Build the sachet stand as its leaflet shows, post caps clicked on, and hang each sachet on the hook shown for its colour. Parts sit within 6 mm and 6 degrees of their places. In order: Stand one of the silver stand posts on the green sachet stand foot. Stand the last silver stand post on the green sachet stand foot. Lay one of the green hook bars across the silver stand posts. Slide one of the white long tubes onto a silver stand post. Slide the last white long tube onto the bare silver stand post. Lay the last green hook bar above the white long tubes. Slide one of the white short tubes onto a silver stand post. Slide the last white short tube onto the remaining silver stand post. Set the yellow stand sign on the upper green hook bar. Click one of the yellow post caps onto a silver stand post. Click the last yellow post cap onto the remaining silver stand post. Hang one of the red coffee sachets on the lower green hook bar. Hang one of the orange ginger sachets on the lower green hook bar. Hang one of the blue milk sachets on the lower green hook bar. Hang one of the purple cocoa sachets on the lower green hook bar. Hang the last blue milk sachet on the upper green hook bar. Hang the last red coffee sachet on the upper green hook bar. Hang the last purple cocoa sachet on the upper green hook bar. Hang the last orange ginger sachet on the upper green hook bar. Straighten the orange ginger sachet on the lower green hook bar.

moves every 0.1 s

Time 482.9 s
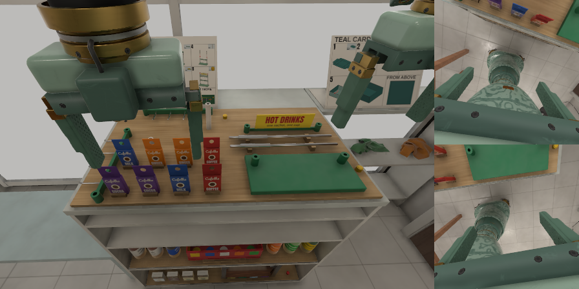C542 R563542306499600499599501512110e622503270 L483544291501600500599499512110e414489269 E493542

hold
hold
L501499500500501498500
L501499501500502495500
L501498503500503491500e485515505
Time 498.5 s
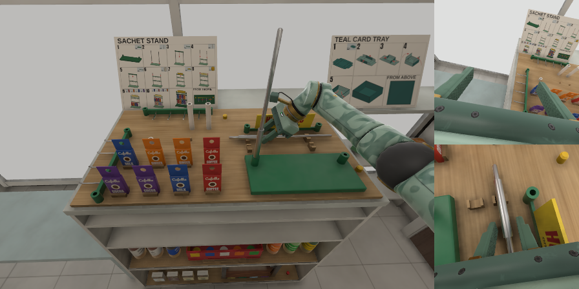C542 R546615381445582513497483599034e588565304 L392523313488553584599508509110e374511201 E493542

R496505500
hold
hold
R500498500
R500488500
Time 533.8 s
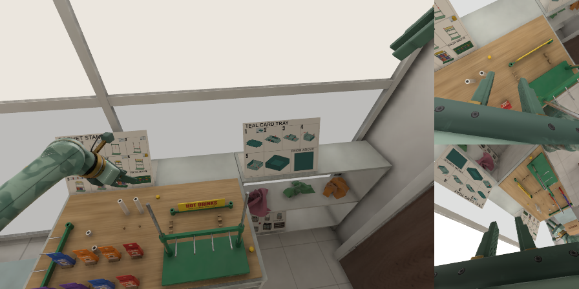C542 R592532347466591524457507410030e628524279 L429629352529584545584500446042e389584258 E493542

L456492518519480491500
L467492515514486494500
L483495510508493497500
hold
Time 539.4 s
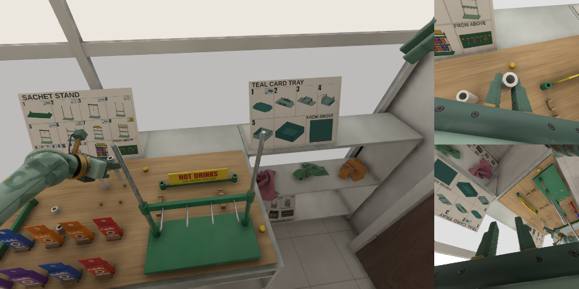C542 R593532341466591524457507410030e630526275 L420622360524571566594500466017e388585253 E493542

L520452481497502501500
L524452477497503501500
L525453475497504501500
L526454474497505500500
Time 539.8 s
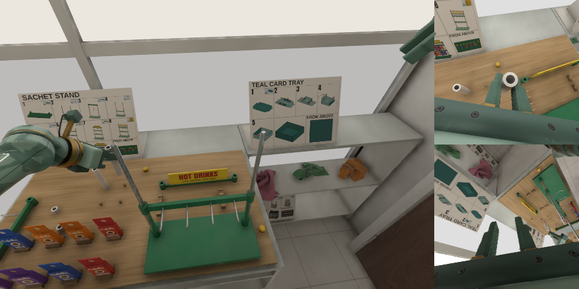C542 R593532341466591524457507410030e630526275 L430602350526573563592500462017e382577253 E493542

L526453475498506500500
L525452475498507500500
L525451475498508500500
L524451476498509500500
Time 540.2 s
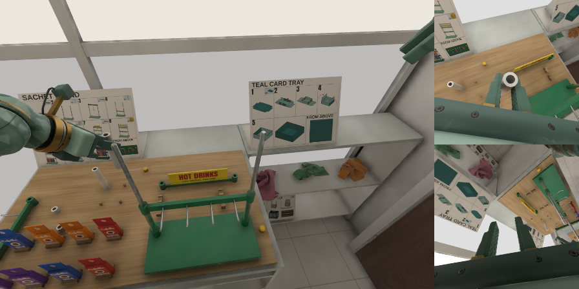C542 R593532341466591524457507410030e630526275 L440582340531575559588500453017e379569255 E493542

L524451476499511500500
L523450476500512500500
L522449476500514500500
L522449475500516499500
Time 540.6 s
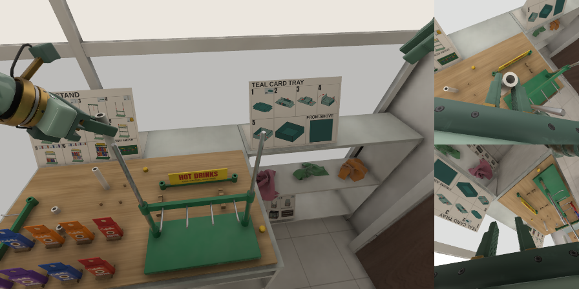C542 R593532341466591524457507410030e630526275 L449561330541575552579500438017e378558260 E493542

L522449474501518498500
L522449473501521498500
L521451472502523497500e506481513
L519460474502523496500
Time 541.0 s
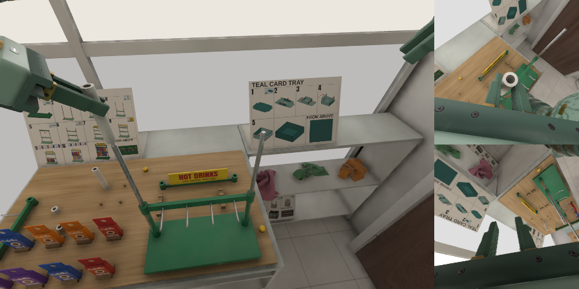C542 R593532341466591524457507410030e630526275 L457541319557572540557500418017e379548265 E493542

L515471478501521496500
L509484487501513498500
L503493495
hold
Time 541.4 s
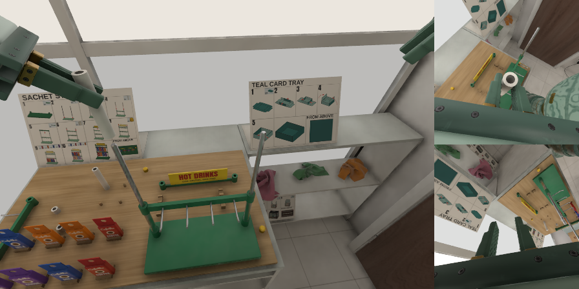C542 R593532341466591524457507410030e630526275 L460536314564570532544500410017e381546267 E493542

L500499499
L501501499
L502505496
L503509494
L502510494500500499500
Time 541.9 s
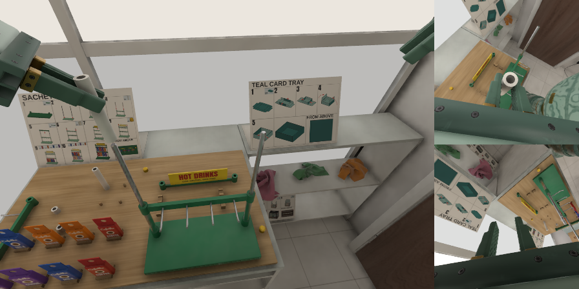C542 R593532341466591524457507410030e630526275 L461538313564570532544500410017e380547266 E493542

L501509497
L500507499
L500506500
L500507500
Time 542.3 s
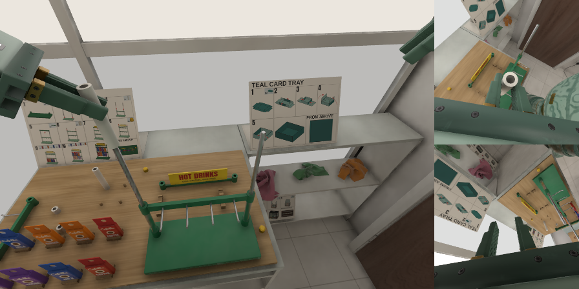C542 R593532341466591524457507410030e630526275 L461540313565569532544500410017e379549265 E493542

hold
hold
L500501501
L500494502
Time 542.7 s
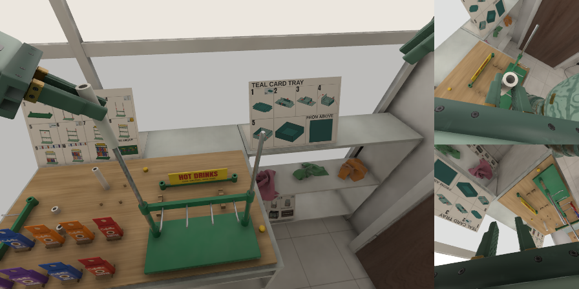C542 R593532341466591524457507410030e630526275 L461540313565569532544500410017e379549265 E493542

L500489504
L499487504
L499491502
hold
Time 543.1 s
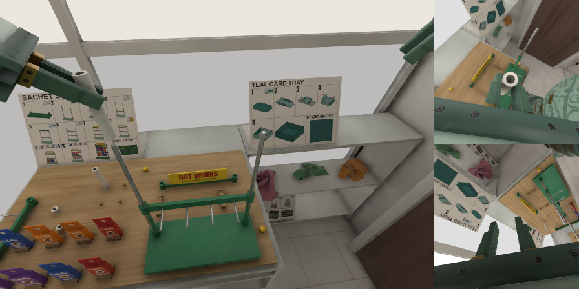C542 R593532341466591524457507410030e630526275 L461536314565570531544500410017e380546267 E493542

hold
hold
hold
L501506497
L501513496501501500500
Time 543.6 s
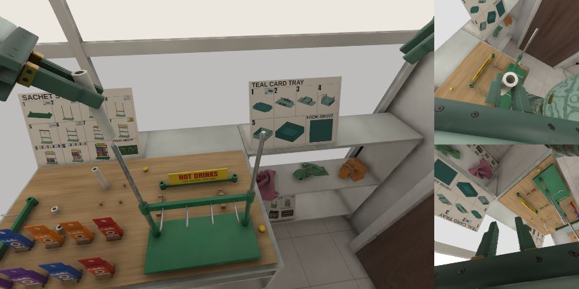C542 R593532341466591524457507410030e630526275 L461536314565570532544500410017e380546267 E493542

L500515496
L500512498
L500506499
hold
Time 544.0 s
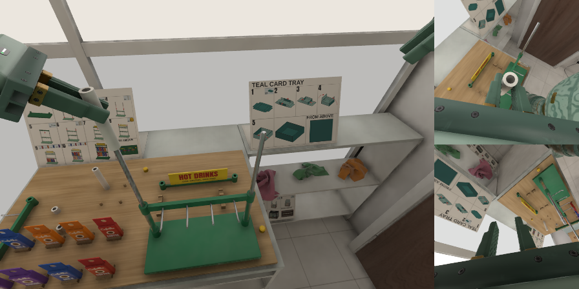C542 R593532341466591524457507410030e630526275 L461541313565569532544500410017e379550265 E493542

hold
hold
L500509500
L500519500e500515496
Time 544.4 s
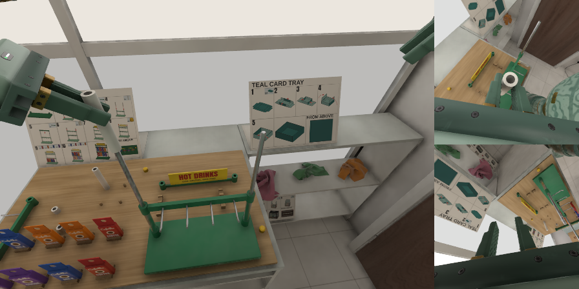C542 R593532341466591524457507410030e630526275 L461544313565569532544500410017e379551264 E493542

L500530500e500523492
L500537500
L500542499
L500544499
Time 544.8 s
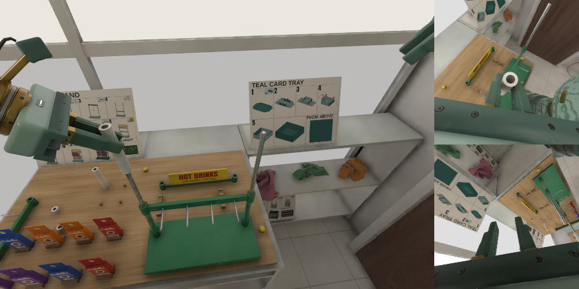C542 R593532341466591524457507410030e630526275 L461560313565569532544500410017e379561260 E493542

L500544499
L500544499
L500544499e504527483
L500543500
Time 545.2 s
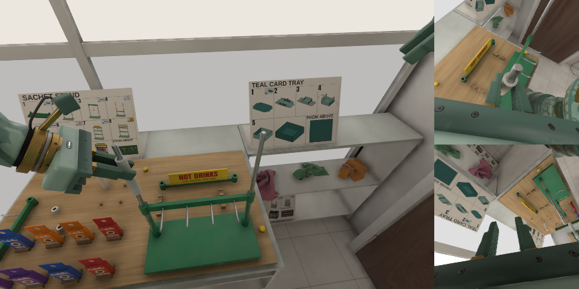C542 R593532341466591524457507410030e630526275 L461578313565569532544500410017e379572252 E493542

L500537500
L500529499
L500520499
L500513499500500500516
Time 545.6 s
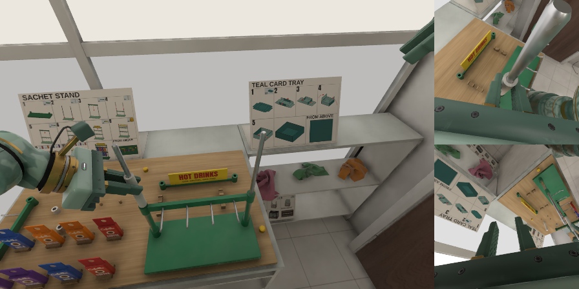C542 R593532341466591524457507410030e630526275 L461590314564569532544501410017e380579247 E493542

L500506500
hold
hold
hold
hold
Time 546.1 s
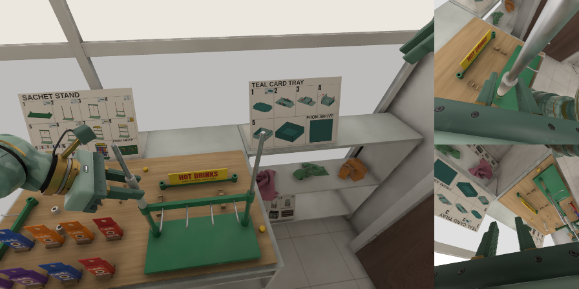C542 R593532341466591524457507410030e630526275 L461591314564570532544500410033e380579246 E493542

L489488494
L477477490500500500505
L468474490501501499500e481476478
L464481495501501497504e484481474
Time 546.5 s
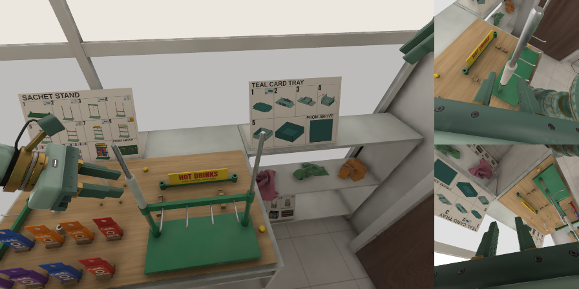C542 R593532341466591524457507410030e630526275 L451583310565569532543501410042e375572241 E493542

L462498508502502494500
L462515520503502492500
L463528529504501491500
L465533532504500491500
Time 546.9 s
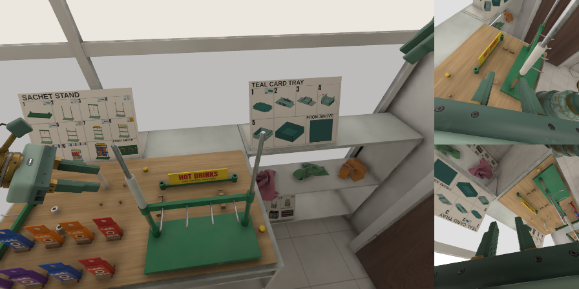C542 R593532341466591524457507410030e630526275 L436589319574559533541500409042e374574233 E493542

L465536533504498492500
L464536533503496494500
L463536532503494495500
L461536532503493495500
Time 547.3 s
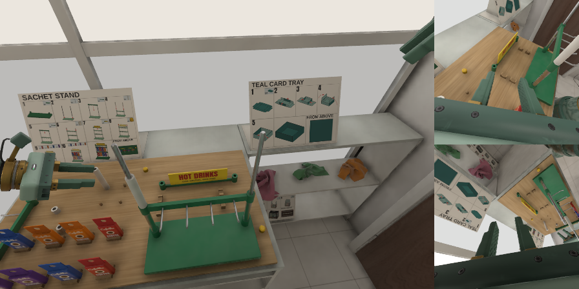C542 R593532341466591524457507410030e630526275 L421604332577549540546500411042e380583237 E493542

L460536531503491496500
L459536530502489497500
L458537528501486499500
L459537526501484499500
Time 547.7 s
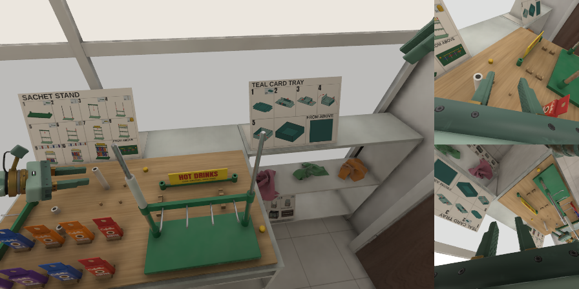C542 R593532341466591524457507410030e630526275 L404619344572544553559500420042e387589245 E493542

L465533521501484500500
L474527515500486501500
L485516508499491502500
L495506503
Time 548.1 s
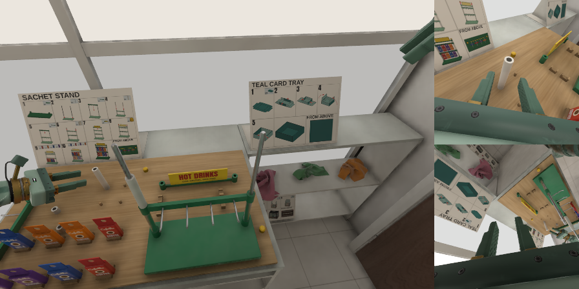C542 R593532341466591524457507410030e630526275 L394628349563545564571500430042e391591250 E493542

hold
hold
hold
hold
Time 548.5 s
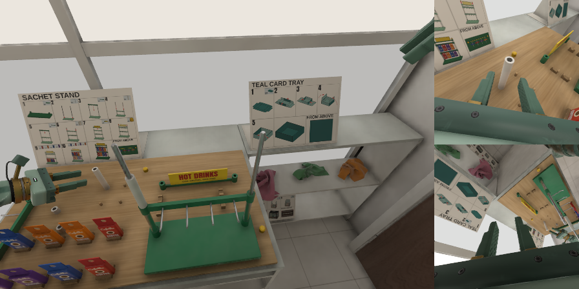C542 R593532341466591524457507410030e630526275 L395628350563545564571500430042e391591250 E493542

L508505508501499499500
L516511516
L519513519
L516511517
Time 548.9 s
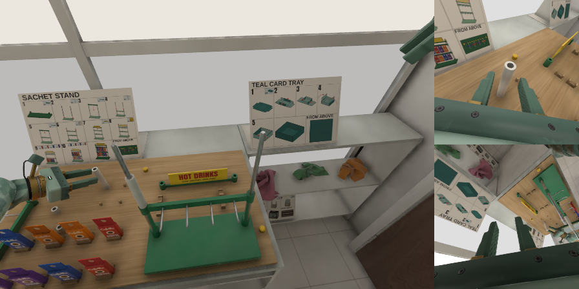C542 R593532341466591524457507410030e630526275 L401632356563544564572500430042e395592255 E493542

L512508512
L508505508
L503502504
hold
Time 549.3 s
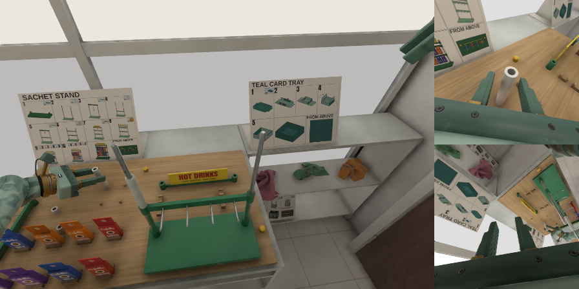C542 R593532341466591524457507410030e630526275 L403635359563544565572500431042e398592259 E493542

hold
L500499499500500500460
L500499499500500500460
L500500500500500500467
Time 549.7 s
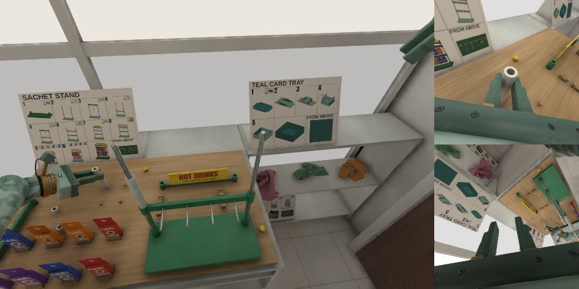C542 R593532341466591524457507410030e630526275 L403634359562544565572500431018e398592259 E493542

L500500500
L500498500
L500488500
L500475499
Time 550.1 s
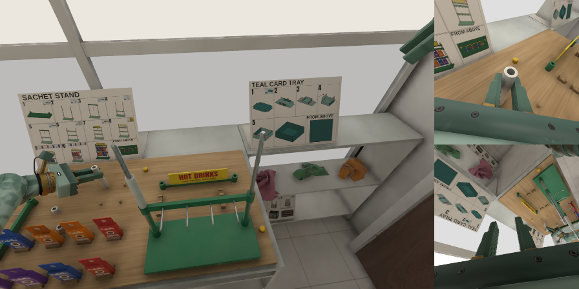C542 R593532341466591524457507410030e630526275 L403631359562544564572500431018e398592259 E493542

L503464498500501500500
L508458496500502500500
L516453493500504500500
L524450490500506500500
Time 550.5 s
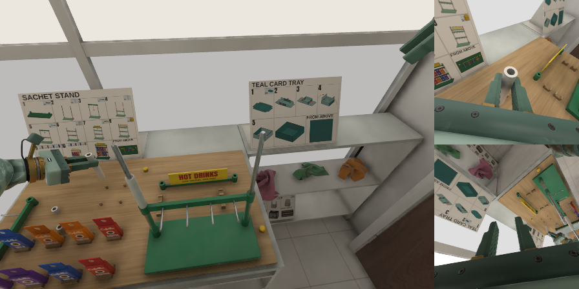C542 R593532341466591524457507410030e630526275 L408614357564545562570500428018e392590253 E493542

L531450487500508500500
L535451485500508499500
L538454484500508499500
L540456484500508500500
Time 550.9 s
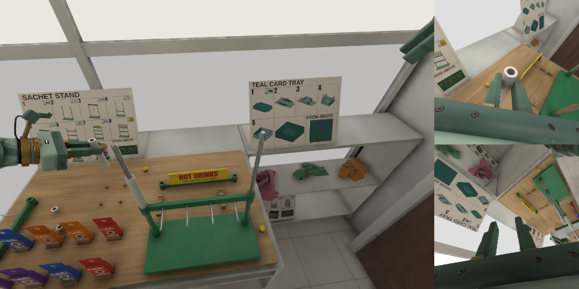C542 R593532341466591524457507410030e630526275 L422594351570545555562500422018e386585250 E493542

L541457484500508500500
L542459483500508500500
L543460483500508500500
L544461483500507500500
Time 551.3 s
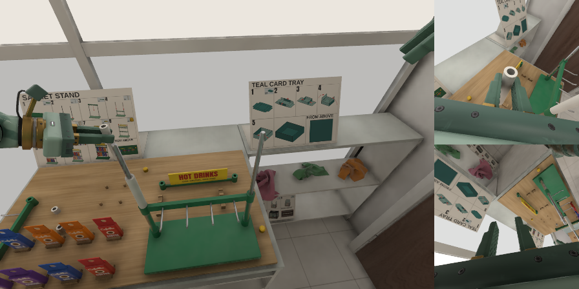C542 R593532341466591524457507410030e630526275 L440578344575546548554501416018e384580252 E493542

L545462483500506499500
L546463483500506499500
L546463484500505500500
L546464484500504500500
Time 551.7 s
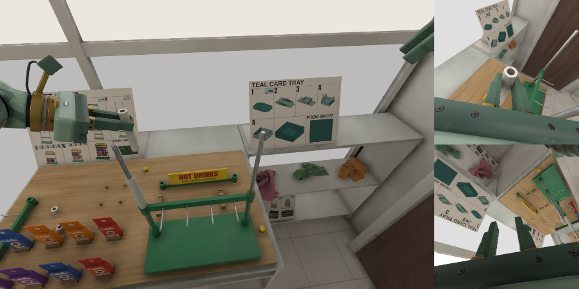C542 R593532341466591524457507410030e630526275 L459563337578547542548500412018e384575259 E493542

L547465484500504500500
L548467484
L549468484
L549469484
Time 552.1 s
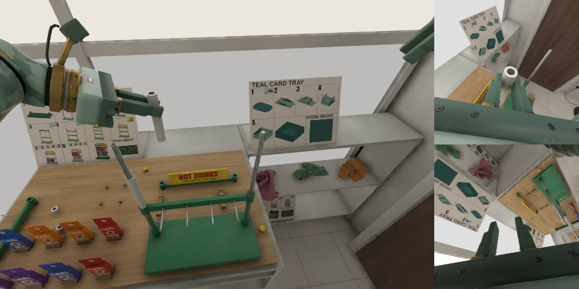C542 R593532341466591524457507410030e630526275 L479549331579547540545500411018e390568271 E493542

L550470485
L551472486500499499500e531480534
L552475487500496499500e534479533
L553477488501494499500e537476531
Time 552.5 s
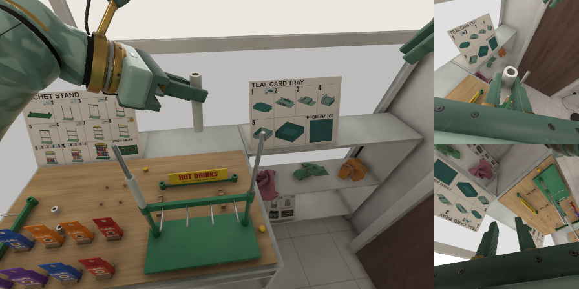C542 R593532341466591524457507410030e630526275 L500539325577547543548500413018e401560284 E493542

L554481489501491499500e542474530
L552485491501489499500
L545492494501489499500
L534497498501490499500
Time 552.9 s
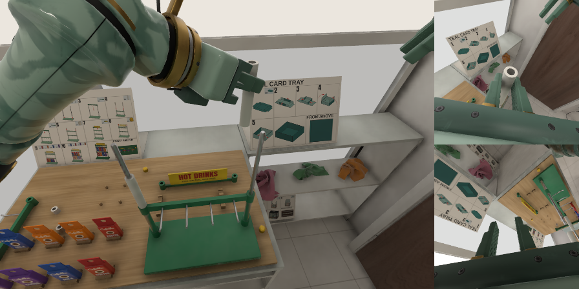C542 R593532341466591524457507410030e630525275 L520534322571546554561500420018e419549295 E493542

L518500499501493499500
hold
L499500500500500500500
L499500500
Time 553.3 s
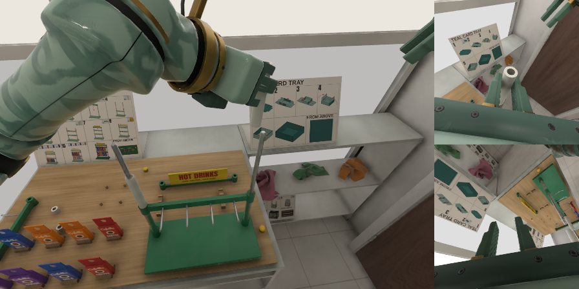C542 R593532341466591524457507410030e630525275 L524534322568545557564500423018e424547297 E493542

hold
L502500499
L508503499
L513507498
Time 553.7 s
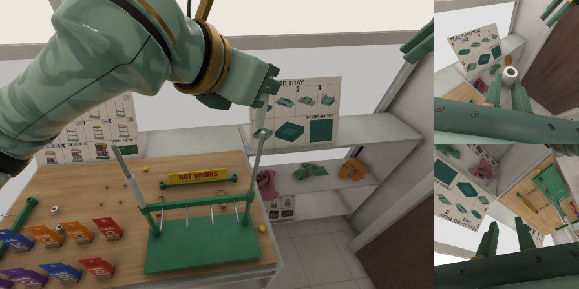C542 R593532341466591524457507410030e630525275 L526535322568546557564501423018e425547297 E493542

L512510498499500500500
L506510499
L501510499
L499508499
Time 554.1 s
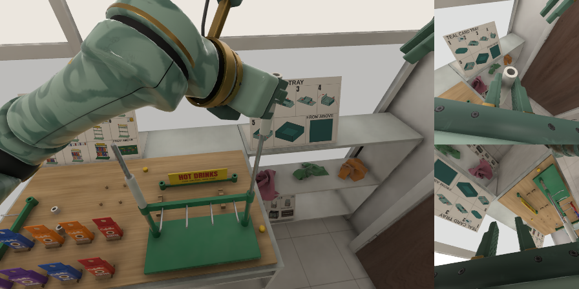C542 R593532341466591524457507410030e630526275 L528538322569545557564500423018e428549297 E493542

hold
hold
L501507502
hold
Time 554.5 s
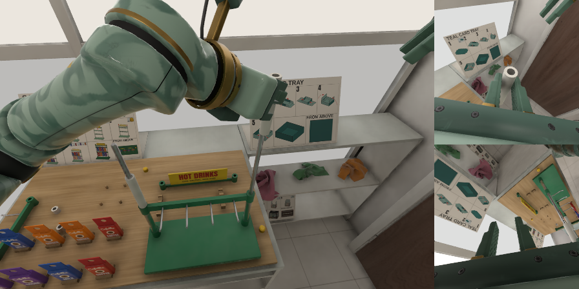C542 R593532341466591524457507410030e630526275 L528538322569544557564500423018e427550298 E493542

L500506501
L499499501
L498493501
L492488502
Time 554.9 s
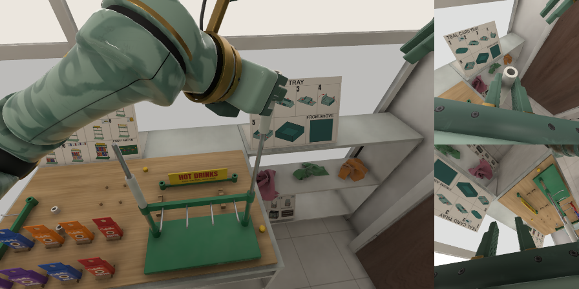C542 R593532341466591524457507410030e630525275 L527536322568546557564500423018e427548297 E493542

L487488502
L489493501
L495497500
hold
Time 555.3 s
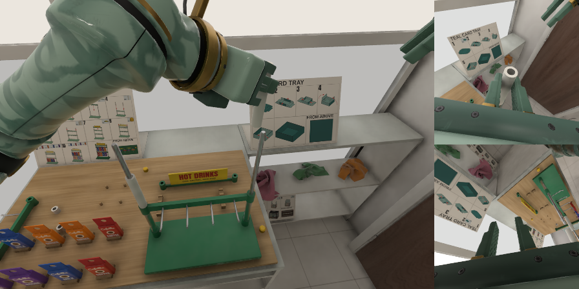C542 R593532341466591524457507410030e630525275 L524534323568546556564500423018e424546297 E493542

hold
L508503498501500501500
L513506497
L511509498
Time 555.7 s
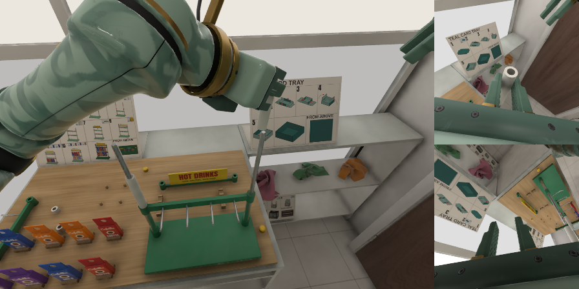C542 R593532341466591524457507410030e630525275 L527536322568546557564501423018e427546298 E493542

L505510499
L501509499
L499507499
L499504499
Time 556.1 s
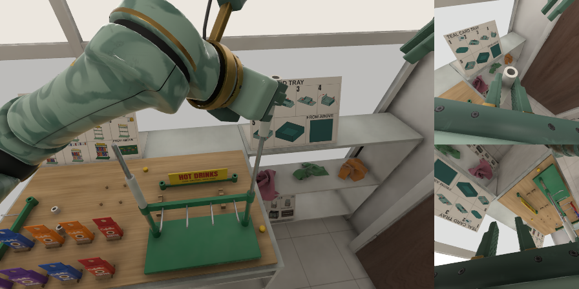C542 R593532341466591524457507410030e630525275 L528540322568546557564501423017e428549297 E493542

L500502500500500501500
Le503502500
hold
L500499499
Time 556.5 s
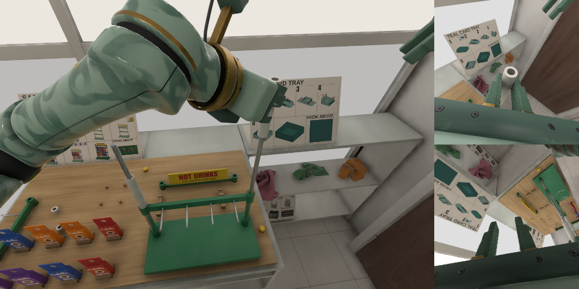C542 R593532341466591524457507410030e630526275 L528540322568547557564502423017e428550297 E493542

L500501499
L500508499
L500518499
L500529499
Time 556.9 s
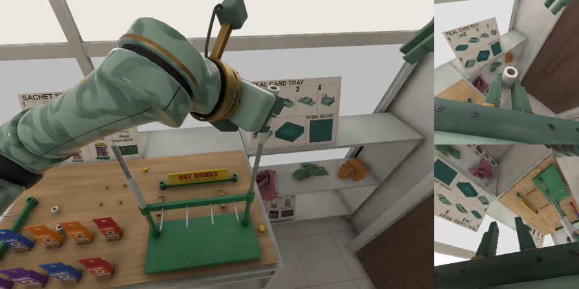C542 R593532341466591524457507410030e630526275 L528545322568547557564501423017e427553297 E493542

L499538499
L499542500
L500543499
L500544499
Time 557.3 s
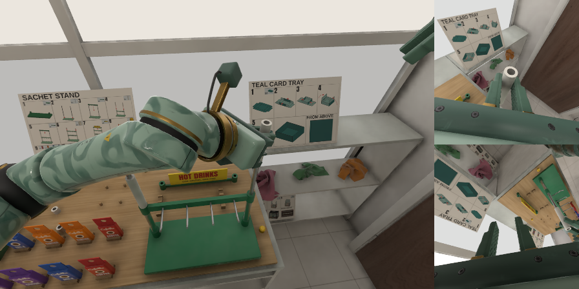C542 R593532341466591524457507410030e630526275 L528563322568547557564501423017e425566293 E493542

L500545499
L500545499
L500543500
L499537500
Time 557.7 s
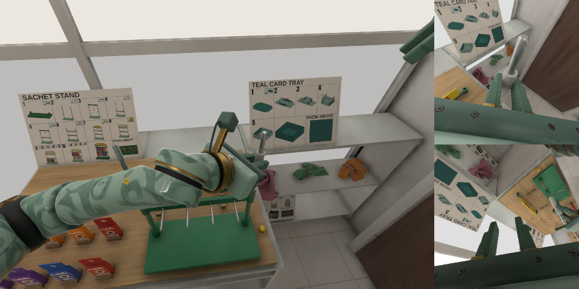C542 R593532341466591524457507410030e630526275 L528581323567547557564502423017e423579286 E493542

L499529499
L499520499
L500514499500500500516
hold
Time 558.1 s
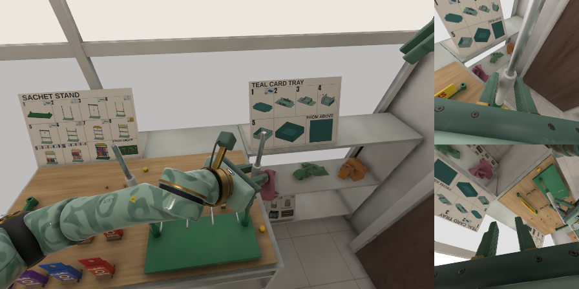C542 R593532341466591524457507410030e630526275 L528590323567547557564501423033e422585282 E493542

hold
hold
hold
hold
L489493491500500500497
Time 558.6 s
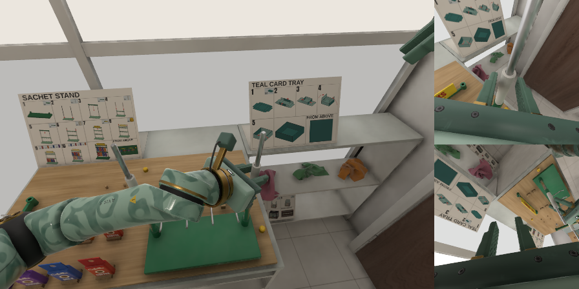C542 R593532341466591524457507410030e630526275 L528589322567547557564502423030e422585282 E493542

L477485481499500501500
L465482473495502506500
L458482470492505511500
L452484472489507515500
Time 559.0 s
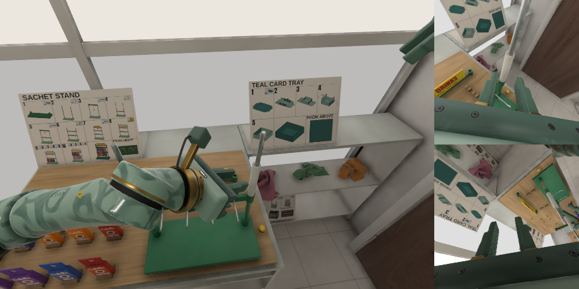C542 R593532341466591524457507410030e630526275 L513582311565557550560502420030e411578282 E493542

L448486476487507517500
L445487481487507518500
L442488484487506518500
L440489488488505518500
